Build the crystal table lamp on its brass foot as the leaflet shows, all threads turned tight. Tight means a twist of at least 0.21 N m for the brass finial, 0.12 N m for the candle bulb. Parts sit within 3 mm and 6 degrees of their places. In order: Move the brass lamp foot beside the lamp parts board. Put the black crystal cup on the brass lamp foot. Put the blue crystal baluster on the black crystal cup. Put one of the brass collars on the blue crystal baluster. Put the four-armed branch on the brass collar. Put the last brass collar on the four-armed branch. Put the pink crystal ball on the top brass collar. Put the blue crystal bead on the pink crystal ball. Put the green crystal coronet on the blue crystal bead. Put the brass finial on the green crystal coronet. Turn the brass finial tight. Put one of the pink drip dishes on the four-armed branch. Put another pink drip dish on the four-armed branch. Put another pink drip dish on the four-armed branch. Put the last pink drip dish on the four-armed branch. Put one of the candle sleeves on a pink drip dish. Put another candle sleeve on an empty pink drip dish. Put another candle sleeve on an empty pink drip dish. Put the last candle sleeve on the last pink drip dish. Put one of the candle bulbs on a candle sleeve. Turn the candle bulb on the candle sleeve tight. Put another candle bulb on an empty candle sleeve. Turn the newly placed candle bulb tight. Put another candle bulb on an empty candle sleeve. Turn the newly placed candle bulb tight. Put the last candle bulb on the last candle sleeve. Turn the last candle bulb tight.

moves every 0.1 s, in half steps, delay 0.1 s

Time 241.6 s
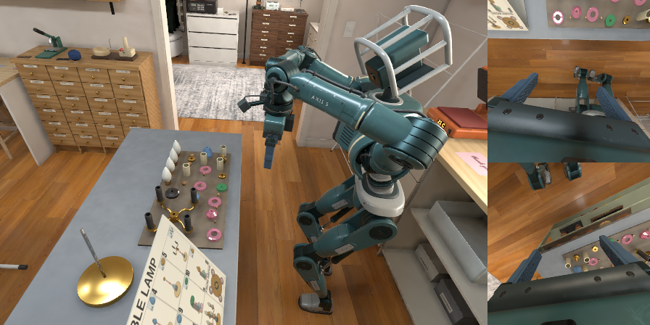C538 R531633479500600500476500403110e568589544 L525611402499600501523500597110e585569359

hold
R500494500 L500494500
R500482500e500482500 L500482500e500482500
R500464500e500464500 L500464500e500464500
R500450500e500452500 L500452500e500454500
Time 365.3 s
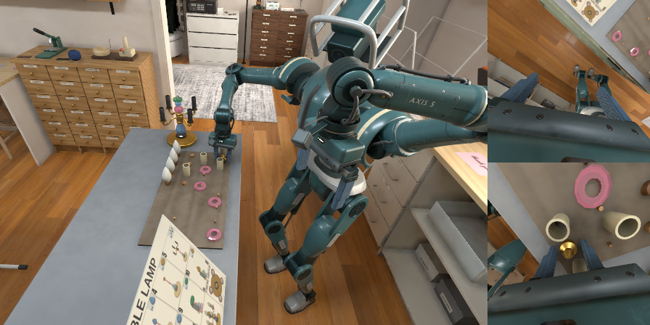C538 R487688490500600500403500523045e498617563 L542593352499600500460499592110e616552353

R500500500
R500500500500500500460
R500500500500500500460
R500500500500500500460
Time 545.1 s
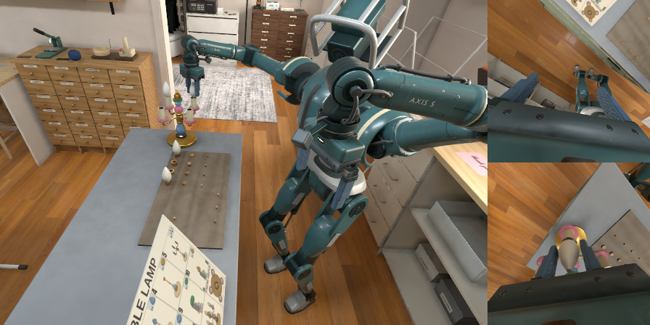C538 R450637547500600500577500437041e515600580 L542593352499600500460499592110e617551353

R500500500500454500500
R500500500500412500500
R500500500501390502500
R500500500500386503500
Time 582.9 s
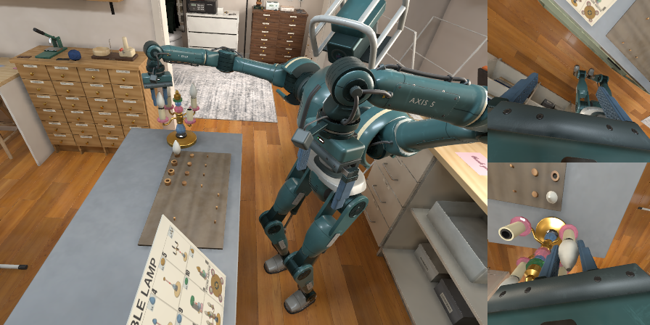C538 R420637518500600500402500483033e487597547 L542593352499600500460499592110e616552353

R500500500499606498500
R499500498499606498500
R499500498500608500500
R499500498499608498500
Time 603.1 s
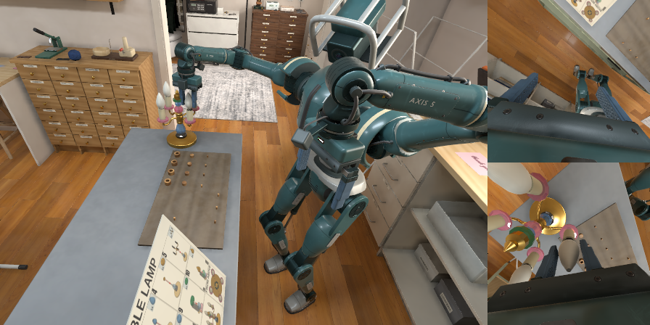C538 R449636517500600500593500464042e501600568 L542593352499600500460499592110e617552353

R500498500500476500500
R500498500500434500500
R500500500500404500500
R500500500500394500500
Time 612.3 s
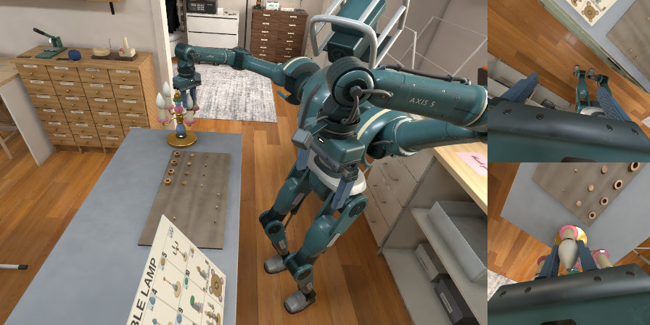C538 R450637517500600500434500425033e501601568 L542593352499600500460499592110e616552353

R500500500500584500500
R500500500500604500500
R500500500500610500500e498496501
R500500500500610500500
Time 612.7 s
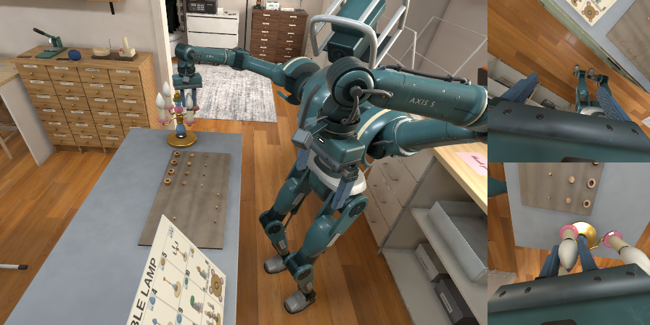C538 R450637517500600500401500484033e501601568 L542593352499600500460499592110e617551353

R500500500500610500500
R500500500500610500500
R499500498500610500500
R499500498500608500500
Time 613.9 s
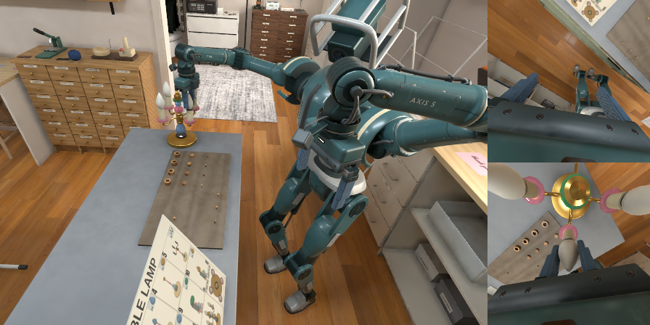C538 R450637517500600501561499579033e501601568 L542593352499600500460499592110e617551353

R498500501498610501500
R498500501498610501500e501494502 Le500502500
R498500501498610501500
R498500501498610501500
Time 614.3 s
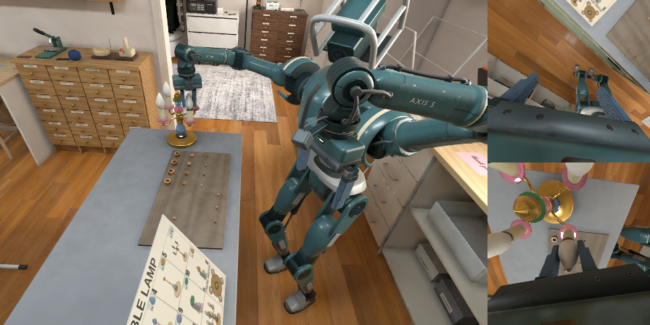C538 R450637517500600500599500512033e501601568 L542593352499600500460499592110e616552353

R498500501500602500500
R498500501500566500500
hold
hold
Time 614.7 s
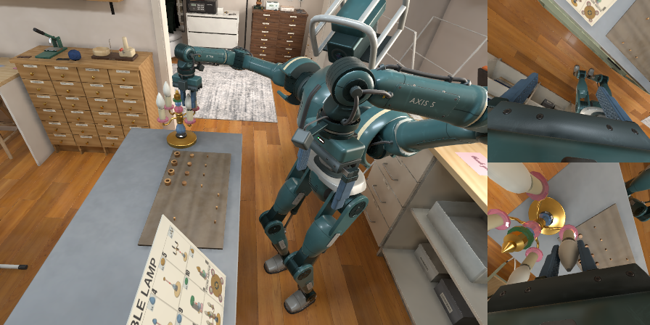C538 R450637517501600500593499463033e501601568 L542593352499600500460499592110e616552353

hold
R500500500501500502510
R500500500501500502509
hold
R500500500
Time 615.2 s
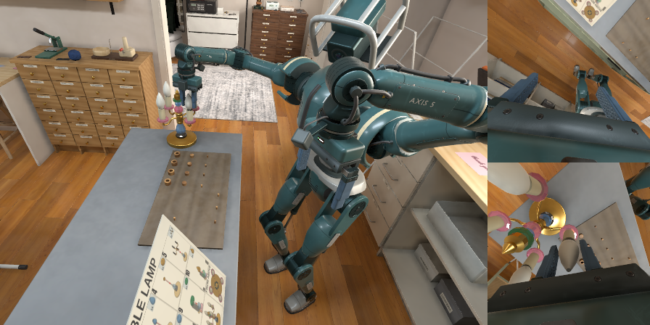C538 R450637517500600500593500463042e501601568 L542593352499600500460499592110e616552353

R500500500500476500500
R500500500500434500500
R500500500500402500500
R500500500500390500500
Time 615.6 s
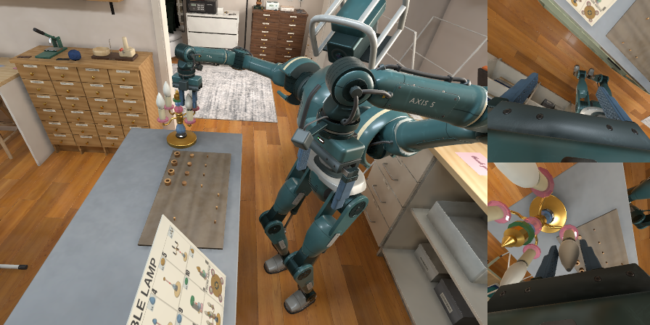C538 R450637517500600500600500493042e501601568 L542593352499600500460499592110e616552353

R500500500500390500500e500496503
R500500500500392500500
R500500500500390500500
R500502500500390500500
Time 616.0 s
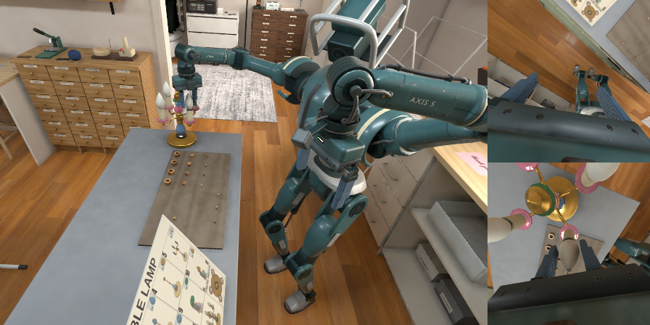C538 R450637517500600500575500566042e501601568 L542593352499600500460499592110e617551352

R500500500500390500500
R500500500500390500500
R500500500500390500500
R500500500500390500500e501494502 Le500502500
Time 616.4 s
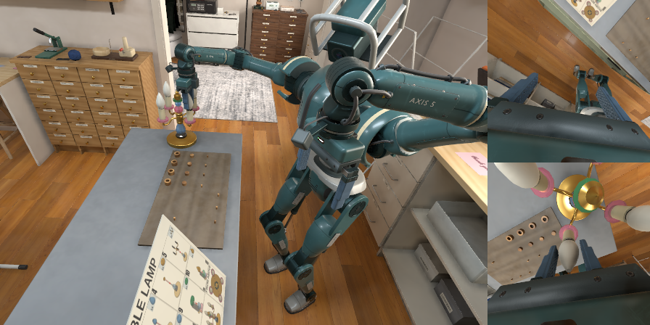C538 R450637517500600500505500600042e501601568 L542593352499600500460499592110e617551352

R500500500500390500500
R500500500498392501500
R500500500498390501500
R500500500501390502500
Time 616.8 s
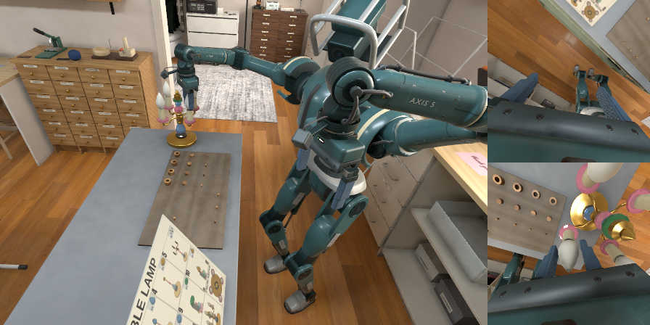C538 R450637517500600500433500574042e501601568 L542593352499600500460499592110e616552352

R500500500501390502500
R500500500500390500500
R500500500500390500500
R500500500500390500500
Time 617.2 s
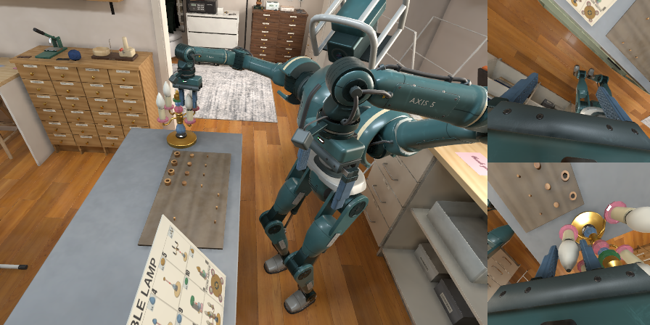C538 R450637517500600500400500503042e501601568 L542593352499600500460499592110e616552352

R500500500500390500500e501494502 Le500502500
R500500500500390500500
R500500500500414500500
R500500500500456500500
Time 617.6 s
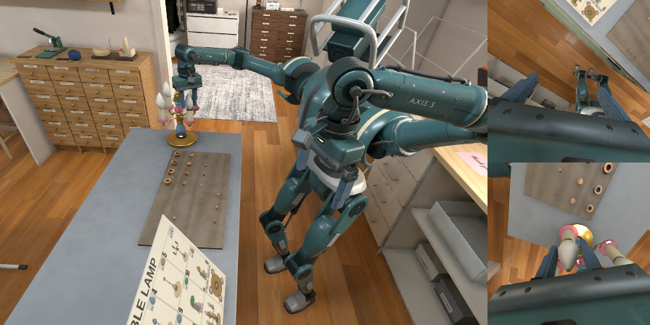C538 R450637517500600500427500432042e501601568 L542593352499600500460499592110e616552352

hold
hold
R500500500500502500460
hold
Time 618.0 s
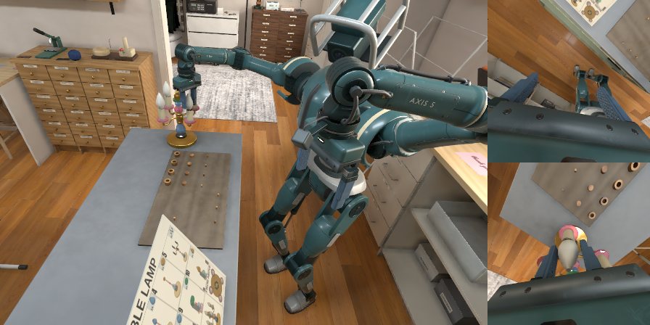C538 R450637517500600500435500424041e501601568 L542593352499600500460499592110e616552352

R500500500500500500500
hold
R500500500500524500500
R500500500500566500500
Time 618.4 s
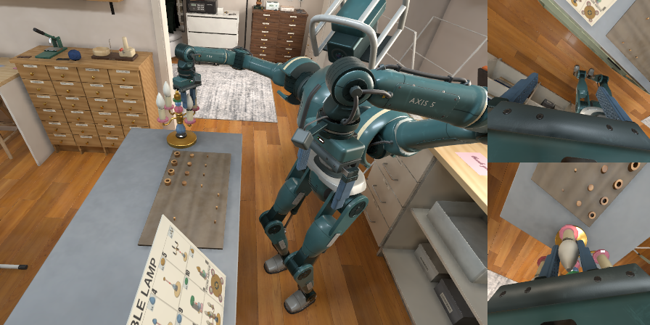C538 R450637517500600500434500425033e501601568 L542593352499600500460499592110e616552352

R500500500500596500500
R500500500500608500500
R500500500500610500500
R500500500500608500500
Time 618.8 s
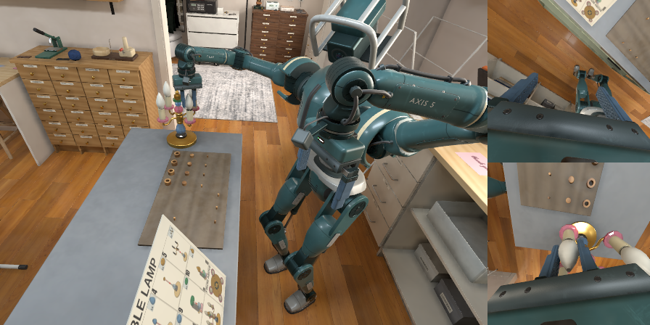C538 R450637517500600500401500485033e501601568 L542593352499600500460499592110e616552352

R500500500500610500500
R500500500499610498500e500494500 Le501500502
R500500500499608498500
R500500500500608500500
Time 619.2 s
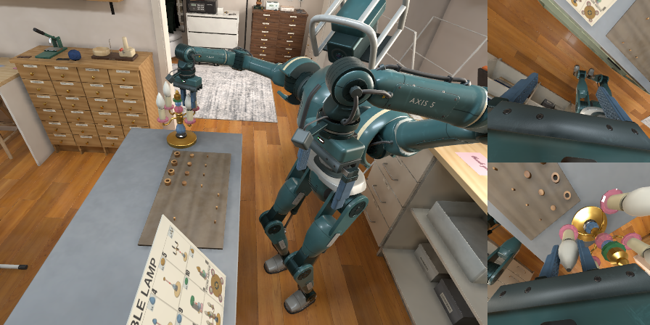C538 R450637517500600500420500559033e501601568 L542593352499600500460499592110e616552353

R500500500499610498500
R500500500499612498500
R500500500500612500500
R500500500498610501500
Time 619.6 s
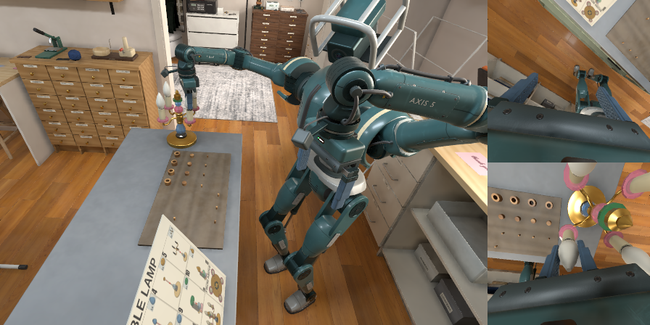C538 R450637517500600501487499599033e501601568 L542593352499600500460499592110e616552353

R500500500497608500500
R500500500497610500500e500496503
R500500500498610501500
R498500501498610501500
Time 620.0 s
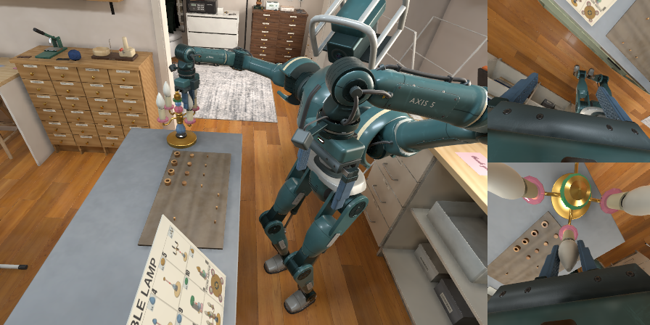C538 R450637517500600501561499579033e501601568 L542593352499600500460499592110e616551353

R498500501498610501500
R498500501498610501500
R498500501498612501500
R498500501498612501500e503494503 Le500502500
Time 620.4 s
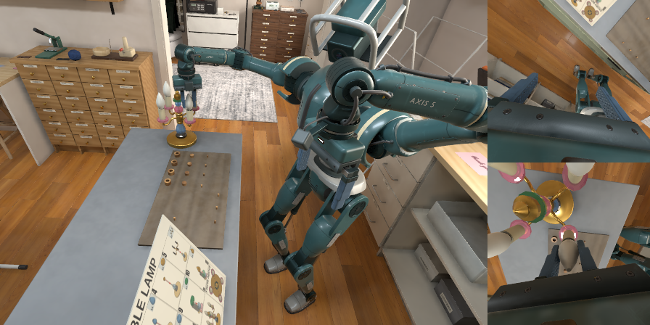C538 R450638517501600500599499512033e501601568 L542593352499600500460499592110e617551353

R498500501498586501500
R498500501500544500500
hold
hold
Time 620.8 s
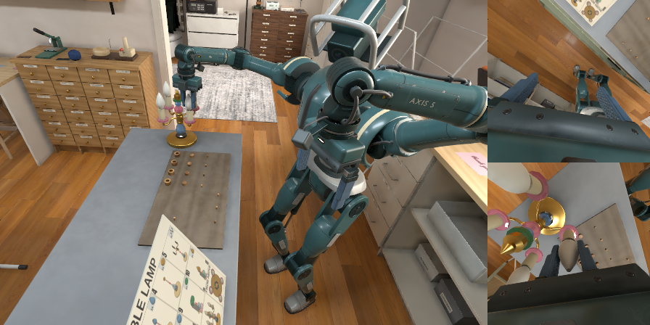C538 R450638517501600500593499463033e501601568 L542593352499600500460499592110e616552353

R500500500501498502510
R500500500501498502509
hold
R500500500500500500500
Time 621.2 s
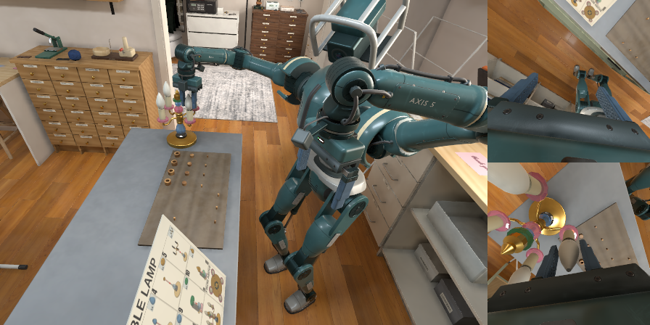C538 R450638517500600500593500463042e501601568 L542593352499600500460499592110e616552353

R500500500500492500500
R500500500500456500500
R500500500500416500500
R500500500500394500500
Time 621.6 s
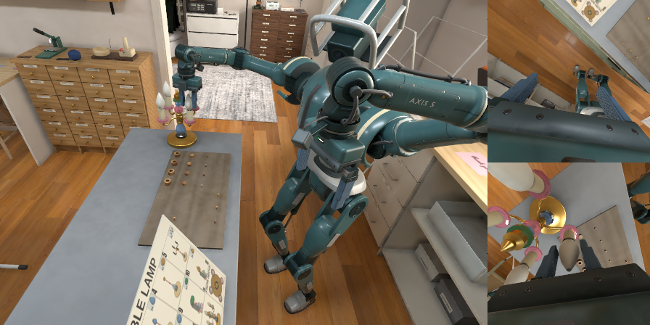C538 R450638517500600500599500483042e501601568 L542593352499600500460499592110e616552353

R500500500500390500500
R500500500500390500500
R500500500500390500500
R500500500500390500500
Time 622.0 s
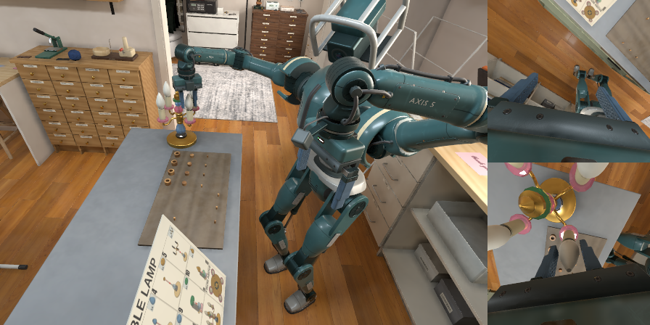C538 R450638517500600500581500558042e501601568 L542593352499600500460499592110e616552353

R500500500500390500500e501494502 Le501500502
R500500500500390500500
R500500500498392501500
R500502500500390500500
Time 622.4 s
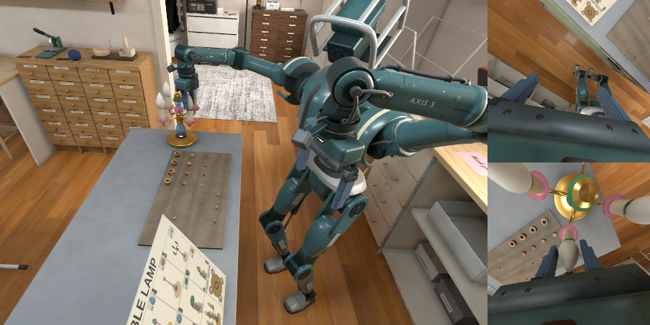C538 R450638517500600500515500599042e501601568 L542593352499600500460499592110e616552353

R500500500501390502500
R500500500501390502500
R500500500500390500500
R500500500500392500500
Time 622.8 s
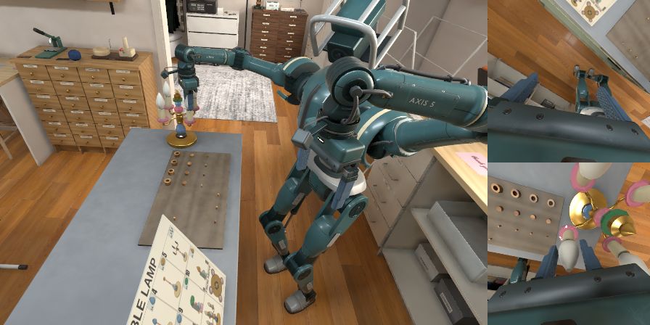C538 R450638517500600501440499580042e501601568 L542593352499600500460499592110e616552353

R500500500500390500500e500496503
R500500500500390500500
R500500500500390500500
R500500500500390500500
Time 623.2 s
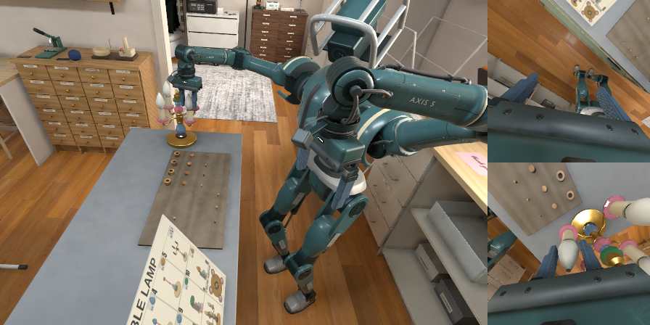C538 R450638517500600500401500513042e501601568 L542593352499600500460499592110e617551353

R500500500500390500500
R500500500500390500500
R500500500500390500500
R500500500500390500500e500494500 Le500502500
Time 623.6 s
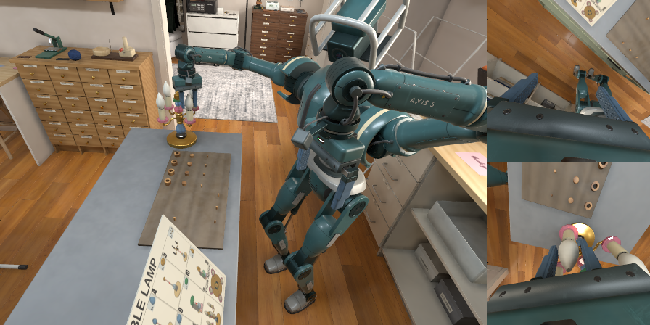C538 R450638517500600500422500438042e501602568 L542593352499600500460499592110e617551353

R500500500500398500500
R500498500500436500500
R500500500500476500500
hold
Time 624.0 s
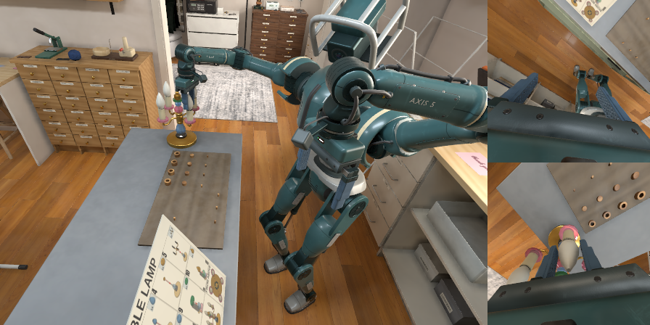C538 R450638517500600500469500405042e501601568 L542593352499600500460499592110e616552353

R500500500500500500496
hold
R500500500500500500496
hold
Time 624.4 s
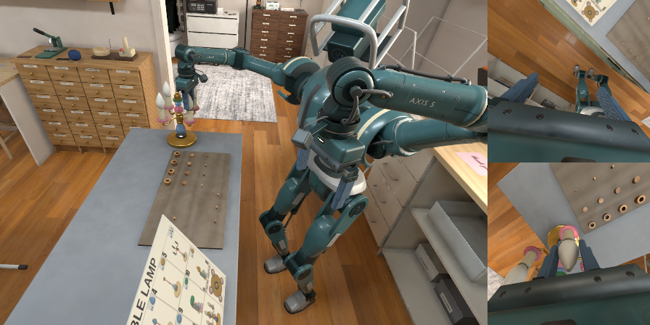C538 R450638517500600500470500405035e501601568 L542593352499600500460499592110e616552353

R500500500500500500496
hold
R500500500500508500496
R500500500500544500500
R500500500500584500500
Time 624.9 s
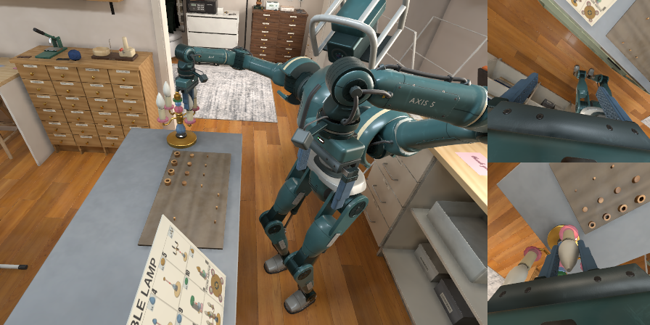C538 R450638517500600500464500407034e501601568 L542593352499600500460499592110e616552353

R500500500500604500500
R500500500500608500500
R500500500500610500500
R500500500500610500500
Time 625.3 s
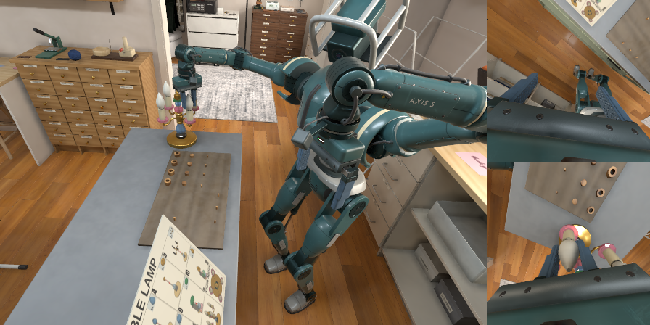C538 R450638517500600500411500455034e501601568 L542593352499600500460499592110e616552353

R500500500500610500500e500494500 Le501500502
R500500500499610498500
R500500500499610498500
R500500500500612500500
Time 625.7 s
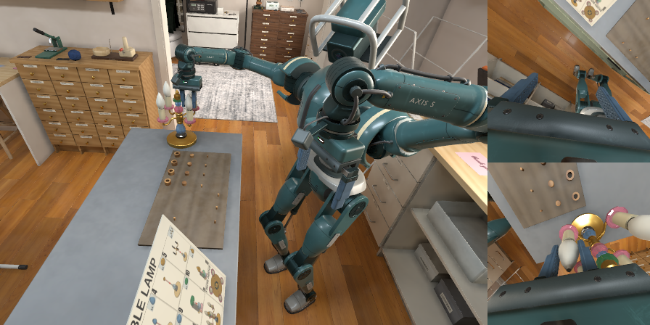C538 R450638517500600500405500532034e501601569 L542593352499600500460499592110e616552353

R500500500500612500500
R500500500499610498500
R500500500499608498500
R500500500500608500500
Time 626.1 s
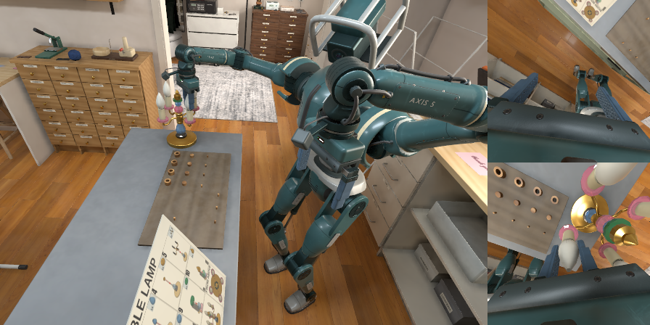C538 R450638517500600500458500591034e501601568 L542593352499600500460499592110e617552353

R500500500500610500500e498496501
R500500500499612498500
R500500500500612500500
R498500501500610500500
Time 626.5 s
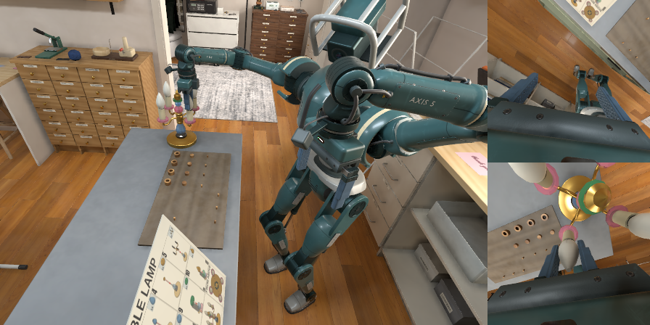C538 R450638517500600500535500594034e501601568 L542593352499600500460499592110e617551353

R498500501498610501500
R500500500500610500500
R498500501500610500500e501494502 Le500502500
R498500501500602500500
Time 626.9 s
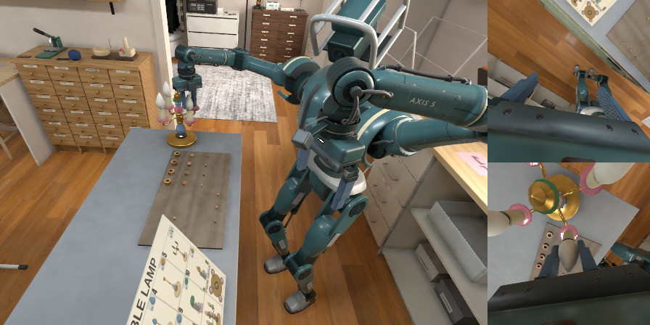C538 R450638517500600500592500540034e501601568 L542593352499600500460499592110e617551353

R498500501500566500500
R500500500500528500500
hold
hold
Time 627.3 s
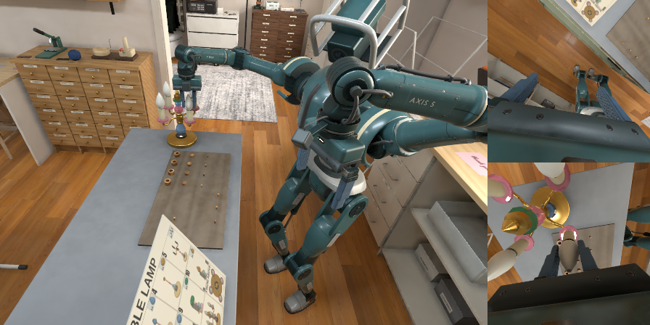C538 R450638517500600500600500503034e501601568 L542593352499600500460499592110e616552353

hold
hold
R499500498500500500511
hold
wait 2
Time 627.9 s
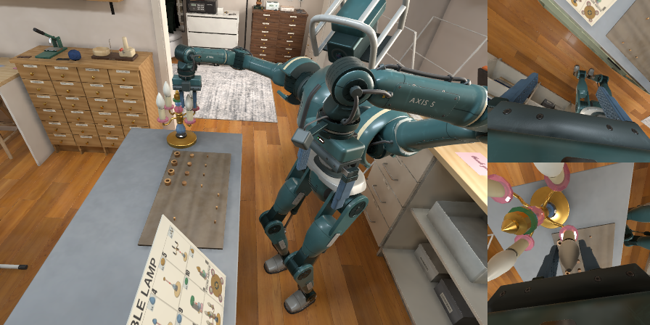C538 R449638517500600500600500503045e501601568 L542593352499600500460499592110e616552353

R501496502
R501488502
R500474500
R500456500
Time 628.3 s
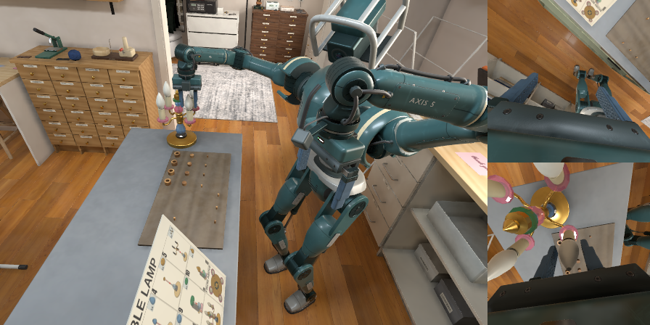C538 R450636517500600500600500503045e501600568 L542593352499600500460499592110e616552353

R502434499
R504416499e493466488
R520416496500492500512e498460494
R546430493501478502500e512460508
